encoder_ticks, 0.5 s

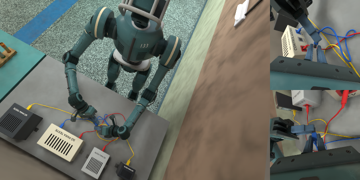R joints 39 27 -44 88 71 -60 -151, 540 -46 102, 27 69 -67, 17 -72 -67, 15. L joints 41 -3 -14 62 54 -84 43, 569 -24 96, 6 -77 -64, -42 56 -72, 14. Torso joints 492. Base. Camera 672 79 1091, -41 3 -91, -33 93 18
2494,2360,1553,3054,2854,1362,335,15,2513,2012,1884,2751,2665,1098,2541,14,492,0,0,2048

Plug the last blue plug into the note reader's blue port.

2492,2363,1553,3059,2849,1364,339,0,2512,2026,1891,2775,2672,1077,2549,31,492,0,0,2048
